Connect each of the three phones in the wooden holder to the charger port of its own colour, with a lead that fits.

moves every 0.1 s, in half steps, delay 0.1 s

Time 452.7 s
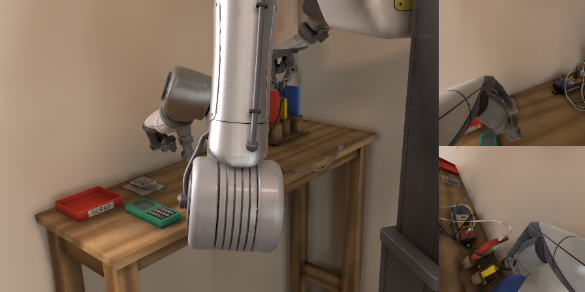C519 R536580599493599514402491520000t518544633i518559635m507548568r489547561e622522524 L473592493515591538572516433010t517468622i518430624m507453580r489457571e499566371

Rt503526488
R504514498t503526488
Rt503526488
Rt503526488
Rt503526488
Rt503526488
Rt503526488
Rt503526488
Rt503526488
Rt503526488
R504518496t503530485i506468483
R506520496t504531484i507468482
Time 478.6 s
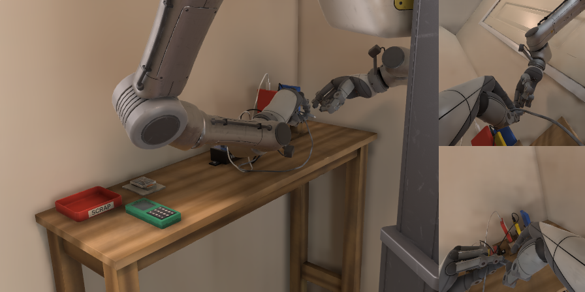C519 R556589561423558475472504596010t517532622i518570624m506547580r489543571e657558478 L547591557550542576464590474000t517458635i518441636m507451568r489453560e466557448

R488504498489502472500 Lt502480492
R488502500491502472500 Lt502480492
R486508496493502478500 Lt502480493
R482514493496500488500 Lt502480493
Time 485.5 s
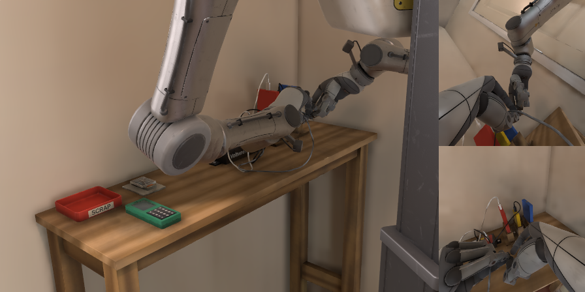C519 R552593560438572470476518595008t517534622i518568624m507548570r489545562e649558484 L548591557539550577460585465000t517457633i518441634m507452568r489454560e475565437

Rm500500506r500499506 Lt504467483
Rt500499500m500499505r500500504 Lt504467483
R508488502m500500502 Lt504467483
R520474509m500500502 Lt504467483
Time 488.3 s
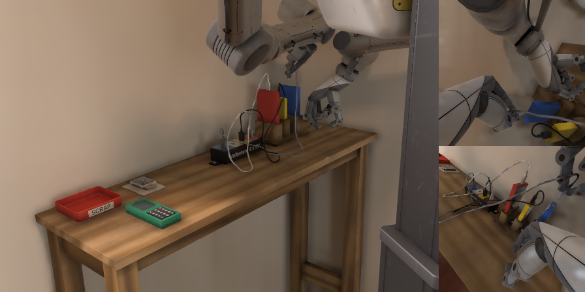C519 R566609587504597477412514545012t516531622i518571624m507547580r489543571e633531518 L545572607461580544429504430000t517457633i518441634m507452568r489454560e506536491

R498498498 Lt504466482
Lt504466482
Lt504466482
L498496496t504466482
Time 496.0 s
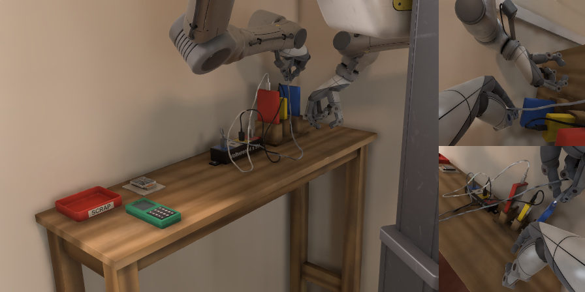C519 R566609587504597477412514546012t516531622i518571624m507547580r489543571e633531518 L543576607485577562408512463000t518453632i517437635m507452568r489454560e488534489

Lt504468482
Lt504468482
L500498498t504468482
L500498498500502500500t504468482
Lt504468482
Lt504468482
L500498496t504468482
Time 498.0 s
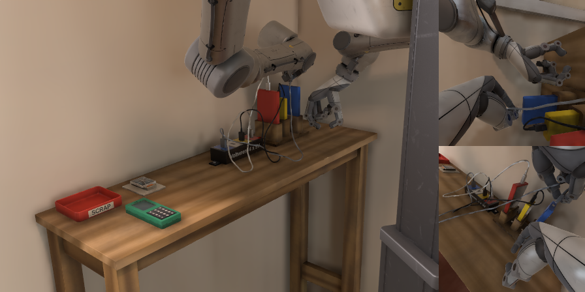C519 R566609587504597477412514546012t516531622i518571624m507547580r489543571e633531518 L543577607476564573410513459000t518453632i517437635m507452568r489454560e496544482

L498504498t504468482
L498504498t504468482
L498504496t504468482
L498504496t504468482
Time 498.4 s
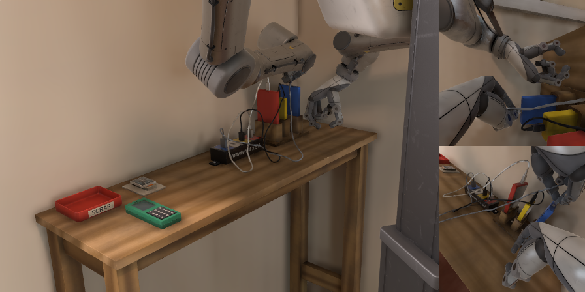C519 R566609587504597477412514546012t516531622i518571624m507547580r489543571e633531518 L544578607476564573410513459000t518453632i517437635m507452568r489454560e496544482

L498506498t504468482
L498506498t504468482
Lt504468482
Lt504468482
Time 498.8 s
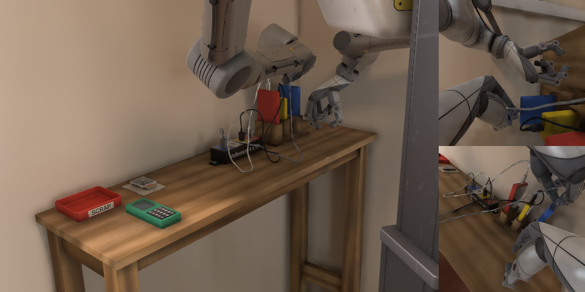C519 R566609587504597477412514546012t516531622i518571624m507547580r489543571e633531518 L543578607476563573410513459000t518453632i517437635m507452568r489454560e496545482

Lt504468482
Lt504468482
Lt504468482
L496506498t504468482
L496510498t504468482
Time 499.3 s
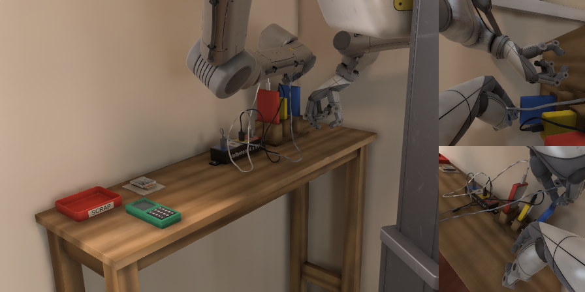C519 R566609587504597477412514546012t516531622i518571624m507547580r489543571e633531518 L543578607476563573410513459000t518453632i517437635m507452568r489454560e496545482

L496512498t504468482
L496512498t504469482
L496514498t504469482
Lt504469482
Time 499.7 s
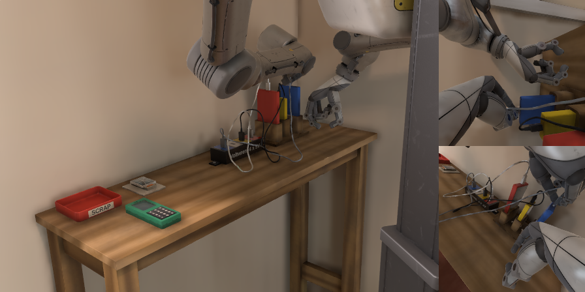C519 R566609587504597477412514546012t516531622i518571624m507547580r489543571e633531518 L543579607476563574410513459000t518453632i517437635m507452568r489454560e496545482

L496514500t504469482
Lt504469482
Lt504469482
Lt504469482
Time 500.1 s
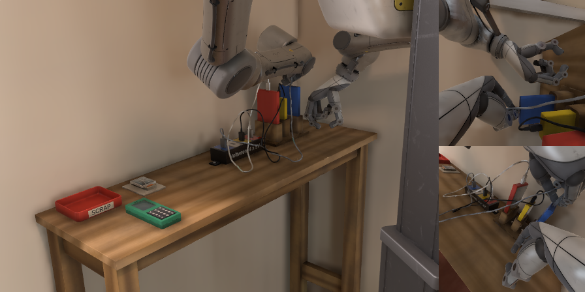C519 R566609587504597477412514546012t516531622i518571624m507547580r489543571e633531518 L543579607476563574410513459000t518453632i517437635m507452568r489454560e497545482

Lt505462475i510546470
Lt506460473i511548468
Lt506460473
Lt505461473i511549467
Lt505462474
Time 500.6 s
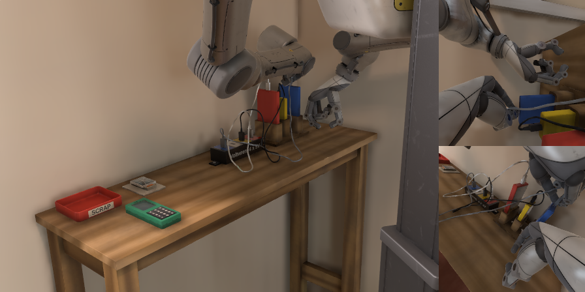C519 R566609587504597477412514546012t516531622i518571624m507547580r489543571e633531518 L543579607476563574410513459000t519451631i517436635m507452568r489454560e497545482

Lt505462474
Lt505463475
Lt505463475
Lt505463475
Lt505463475
Lt505463475
L498512496t505463475
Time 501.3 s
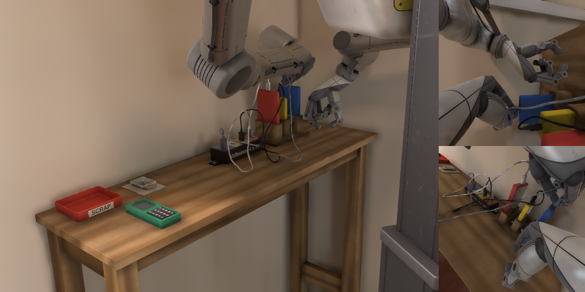C519 R566609587504597477412514546012t516531622i518571624m507547580r489543571e633531518 L543579607476563574410513459000t519450630i517435635m507452568r489454560e497545482

L496514496t505463475
L496516496t505463475
L496520496t505463475
L496522496t505464475
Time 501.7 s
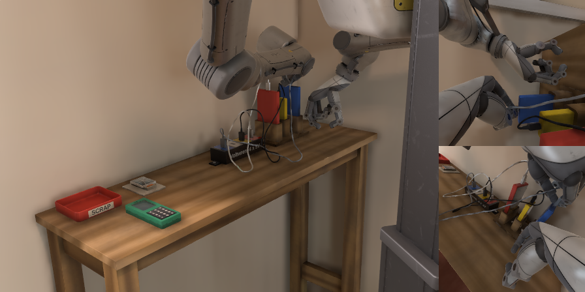C519 R566609587504597477412514546012t516531622i518571624m507547580r489543571e633531518 L543579607476563574410513459000t519449630i517434636m507452568r489454560e496545481

L496522498t505464475
Lt505465476i512552466
L498520498t504467477
Lt504467477
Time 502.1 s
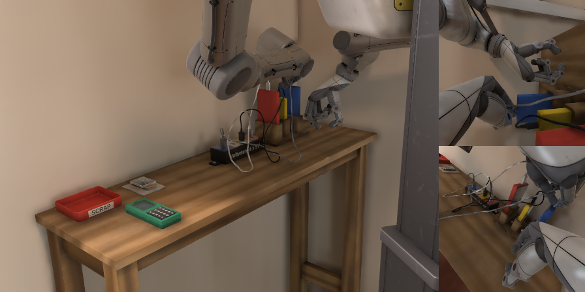C519 R566609587504597477412514546012t516531622i518571624m507547580r489543571e632531518 L542580607476563574410513459000t520446629i516432636m507452568r489454560e497545481

L500516498t504468478
Lt504469478
L502512498t502474484i510548473
L502506500t501481490i508542480
L504504500t500486493i507537484
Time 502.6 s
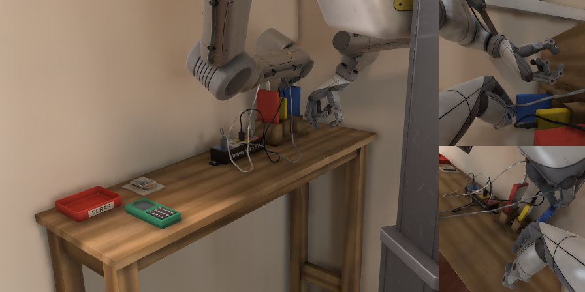C519 R566609587504597477412514546012t516531622i518571624m507547580r489543571e632531518 L542580606476563574410513459000t520445628i516432636m507452568r489454560e496545481

L504500500t500489495i506533487
Lt500490496i505530489
Lt500490496i505527490
Lt500490496i504525490
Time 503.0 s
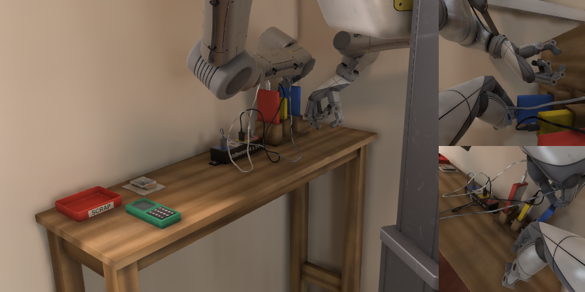C519 R566609587504597477412514546012t516531622i518571624m507547580r489543571e633531518 L543580607476563573410513459000t519450630i517434636m507452568r489454560e497545481

Lt500490496
Lt500491497i504523491
Lt500491497
Lt500491497i504522492
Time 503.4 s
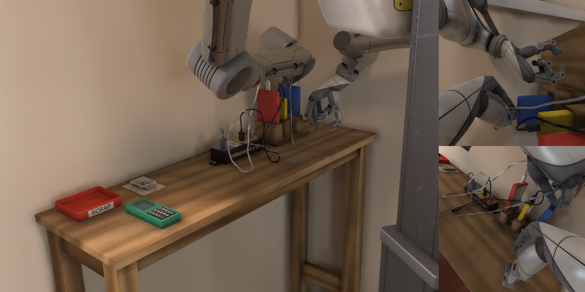C519 R566609587504597477412514546012t516531622i518571624m507547580r489543571e633531518 L543580607476563573410513459000t519451631i517435636m507452568r489454560e497545481

Lt500491497
L500500500t499495498i503518493m500500502r500500501
L502496502t498504501i501509497m500501505r500502505
L504496502t498513502i500499498m499501510r500502508
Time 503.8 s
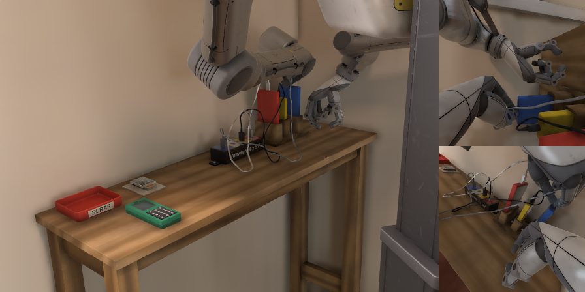C519 R566609587504597477412514546012t516531622i518571624m507547580r489543571e633531518 L543580607476564573410513459000t518452632i517435636m507452569r489454561e497545481

L504496502t498514502i500496499m499501507r500500507
L504496500t498513502i499494500m500500505r500501506
Lt499506501m500500505r500501504
L500490496498498500500i500499500m500499505
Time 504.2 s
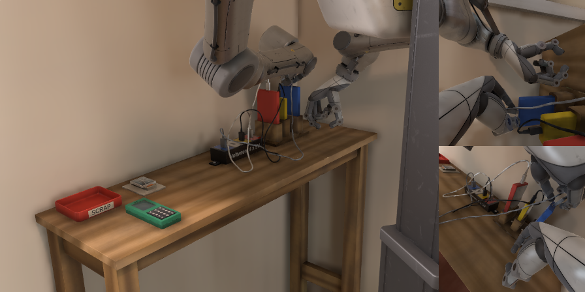C519 R566609587504597477412514546012t516531622i518571624m507547580r489543571e633531518 L544580608476564573410513459009t516468634i517432635m507453577r489456570e498544482

L500482498496494500500t500499500m500499506
L500480498490488498500i500501500m500499503
L502484498486482496500m500500499
L504486498484478495500
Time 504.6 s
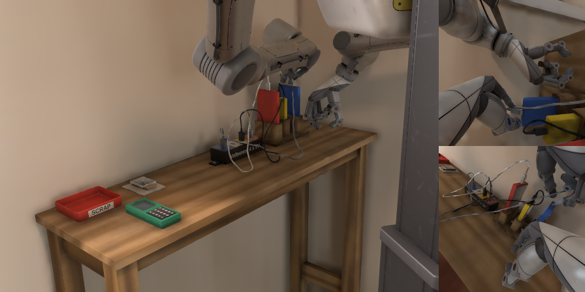C519 R566609587504597477412514546012t516531622i518571624m507547580r489543571e633531518 L544577608472568568413511452010t516468635i517431635m507452583r489456571e499543483

L504488500482474495500
L502488500482476495500
L502488498482478497500e529470525
L502490498486482498500e517470525
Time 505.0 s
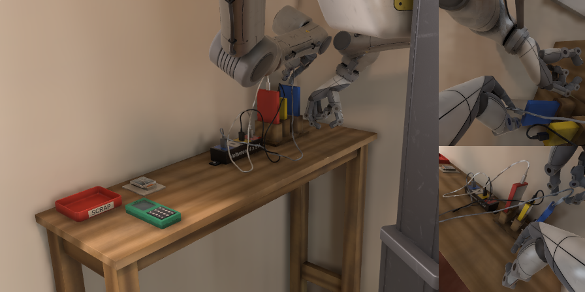C519 R566609587504597477412514546012t516531622i518571624m507547580r489543571e633531518 L545575608464577553423507437009t516468635i517432635m507452581r489456571e507541486

L500492498490486498500e509474520
hold
L498496498498498500500
hold
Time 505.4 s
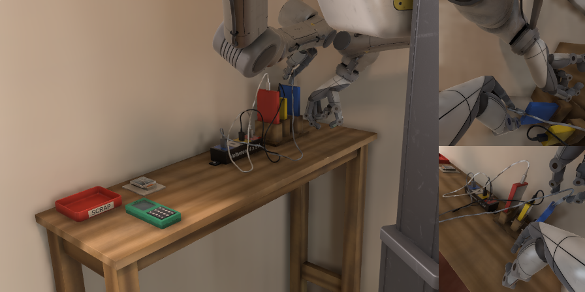C519 R566609587504597477412514546012t516531622i518571624m507547580r489543571e633531518 L545575607461581544428503430009t516468635i517432635m507452581r489456571e509537490

hold
L500496494502500500500t500498500
L502496494t500497499i500502499
Lt501491498i501507498m500501498r500500499
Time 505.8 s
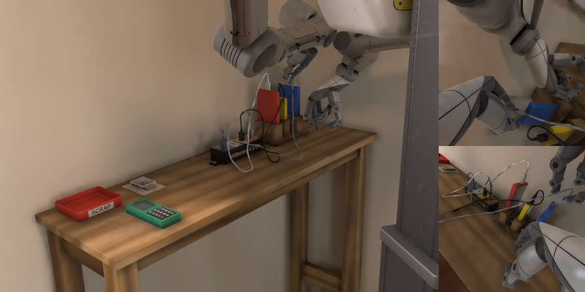C519 R566609587504597477412514546012t516531622i518571624m507547580r489543571e633531518 L545574607461580544429503430008t516467635i517432635m507452581r489456571e509537490

L500496496t500497500i500502500m500501500r501500500
Lt500497501i500501501r500500501
Lt500499501i499495501r500500501
Lt500499500i500501500
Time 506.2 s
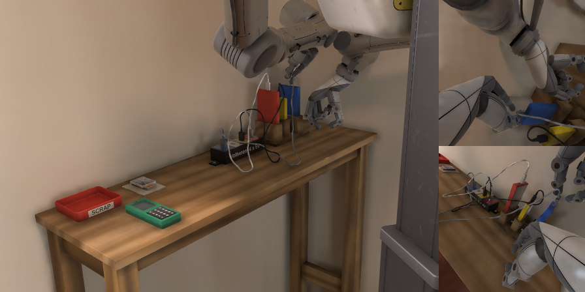C519 R566609587504597477412514546012t516531622i518571624m507547580r489543571e633531518 L546574607461580544429504430002t516462634i517435635m507453580r489457572e509537490

Lt501492497i502509498m500500498r500500498
Lt500499500i500500501m500500499r500500499
Lt500500501i500501501
Lt499503501i499498501r500500501
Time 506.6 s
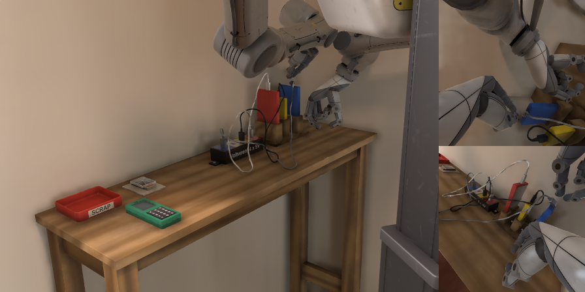C519 R566609587504597477412514546012t516531622i518571624m507547580r489543571e633531518 L546574607461580544429504430000t517458634i518438635m507453579r489456571e509537490

Lt500493497i501509497m500500499r500500499
Lt500499500i500502500m500500501r500500501
Lt500497499i500503499m500500501r500501500
Lt500492498i501507498m500500498r500500498
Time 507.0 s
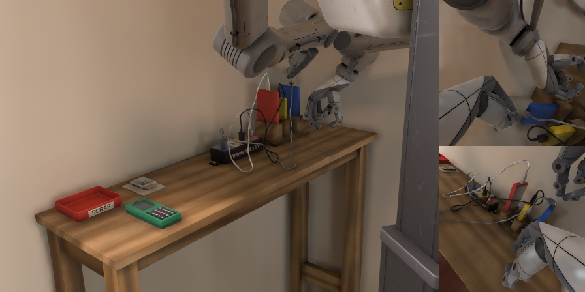C519 R566609587504597477412514546012t516531622i518571624m507547580r489543571e633531518 L546574607461580544429504430000t517457633i518441635m507453580r489457571e509537490

Lt500502501i500499501m500499500r500500501
Lr500500501
Lm500500502
hold
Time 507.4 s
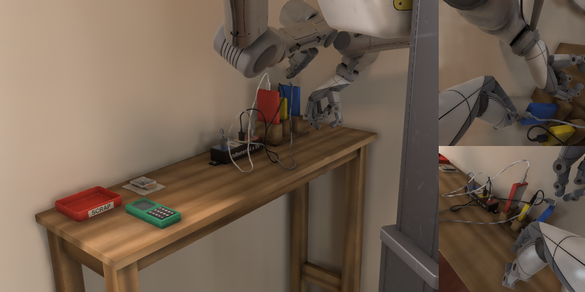C519 R566609587504597477412514546012t516531622i518571624m507547580r489543571e633531518 L546574607461580544429504430000t517458634i517440636m507453580r489457571e509537490

hold
hold
hold
hold
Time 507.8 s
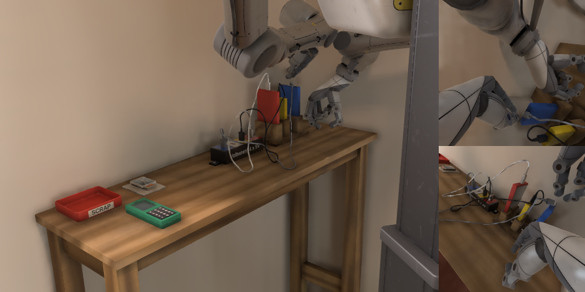C519 R566609587504597477412514546012t516531622i518571624m507547580r489543571e633531518 L546574607461580544429504430000t517459635i517439636m507453580r489457571e509537490

hold
Rt500499501i500502501
Rt498493507i498510508
Rt496479512i498525512
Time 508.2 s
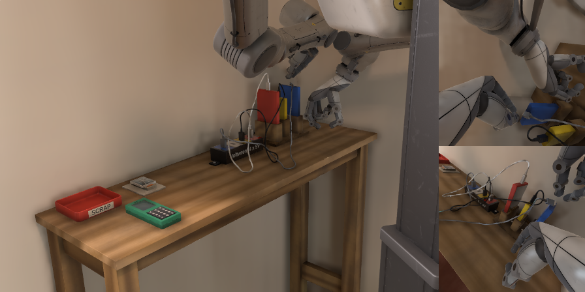C519 R566609587504597477412514546013t516530623i518572625m507547580r489543571e633531518 L546574607461580544429504430000t517459635i517439636m507453580r489457571e509537490

Rt494466510i499531509
Rt495469504i501526503
Rt497480499i501517498
Rt498490498
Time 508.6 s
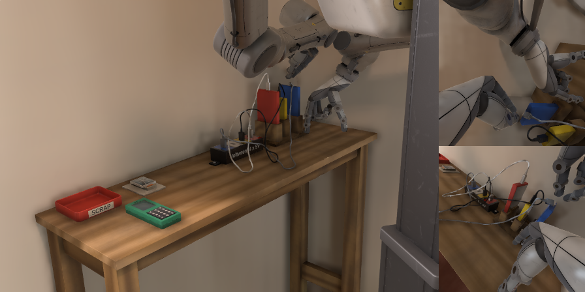C519 R566609587504597477412514546065t510496634i516607636m507547580r489543571e633531518 L546574607461580544429504430000t517459635i517439636m507453580r489457571e509537490

hold
hold
hold
R500488496508500500500t501505501i500501500 L498486498
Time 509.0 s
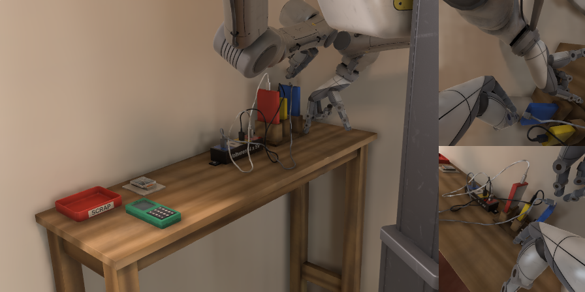C519 R566609587504597477412514546072t509489633i517608636m507547580r489543571e633531518 L546574607461580544429504430000t517459635i517439636m507453580r489457571e509537490

R500474492516500503500t501508501i499497500 L498472496
R500462486524502505500t502510501i500494500 L496460492
R501456484530502505500t502510500i500491500 L493454484
R501450484534502505500t502510500i500490500 L483452471e456496501
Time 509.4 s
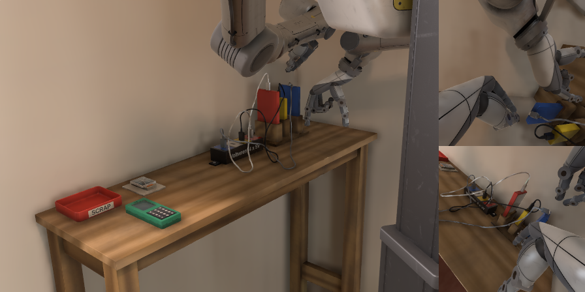C519 R566603586502599490412506548060t510499634i516603636m507547580r489543571e642533515 L545568606461580545429504430000t517459635i517439636m507453580r489457571e508536490

R499448484536502507500t502510500i500490500 L475456459e430492502
R499448484536500507500t502510500i500490500 L471460453e420488501
R499450484534500507500t502511500i500491499 L473462453500500498500e424482502
R501450484534502507500t502510500i500490500 L479466459e444486498
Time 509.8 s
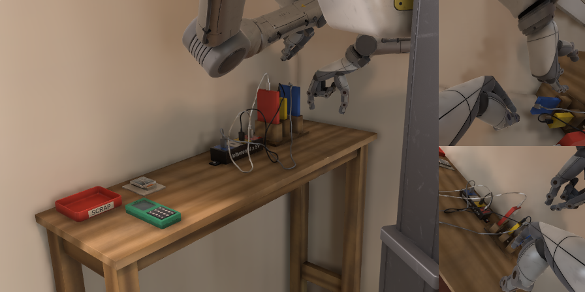C519 R566592584497599516413490548041t512511634i516590636m507547580r489543571e654538507 L541559598461580545428504430000t517459635i517439636m507453580r489457571e494536489

R501450484536502507500t502510500i500490500 L483470465
R500452486534502507500t501508500i500489500 L485478472
R500458488532500505500t501507500i500489500 L489484480
R500468490526500505500t501507500i500489500 L492492490
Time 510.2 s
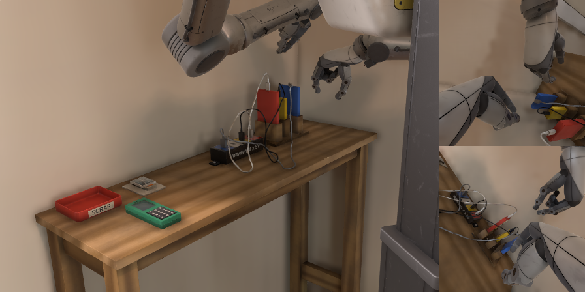C519 R567581583492591540414473544023t514523634i516577636m507547580r489543571e659545497 L537553591461580545428505430000t517459635i517439636m507453580r489457571e485535488

R500478492518502503500t501508500i500494500
R498488496t501510500i500494500
R498496498t500501500i500496499
Rt500505498i501489497m500500499r500500499
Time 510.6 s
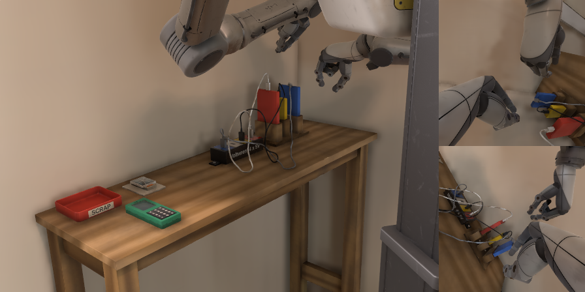C519 R567578582491586549415468542009t516532634i516568636m507547580r489543571e659549491 L537553591461580545428504430000t517459635i517439636m507453580r489457571e484535487

Rt500501500i500498500m500500501r500500501
Rt501503501
Rt500501501r500500501
Rt500503499i500497499m499500500
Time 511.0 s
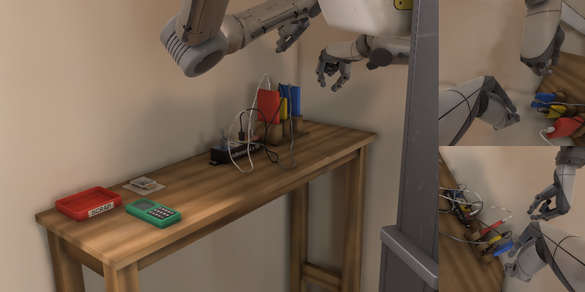C519 R567578582491586549415468542006t516534634i517565635m507547580r489543572e659549491 L537553591461580545428504430000t517459635i517439636m507453580r489457571e484535487

Rt500501500i500501500
Ri500501500
hold
hold
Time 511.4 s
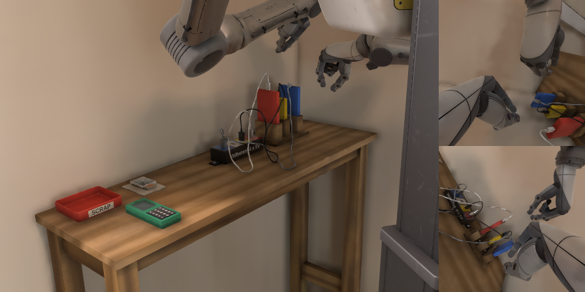C519 R567578582491586549415468542004t516535634i517565635m506548580r489543572e659549491 L537553591461580545428504430000t517459635i517439636m507453580r489457571e484535487

hold
hold
hold
hold
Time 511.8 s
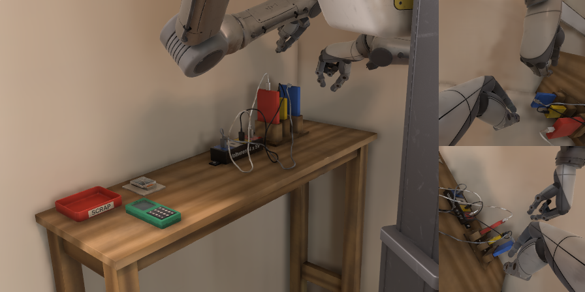C519 R567578582491586549415468542005t516535634i517565635m506548580r489543572e659549491 L537553591461580545428504430000t517459635i517439636m507453580r489457571e484535487

hold
hold
hold
hold
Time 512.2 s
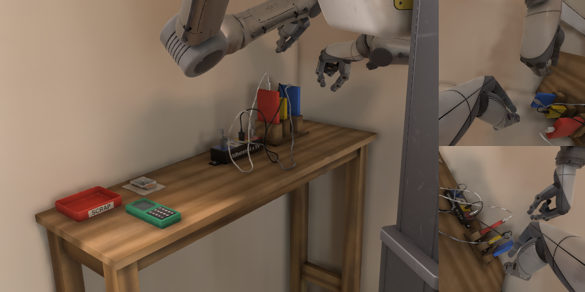C519 R567578582491586549415468542005t516535634i517565635m506548580r489543572e659549491 L537553591461580545428504430000t517459635i517439636m507453580r489457571e484535487

hold
hold
hold
hold
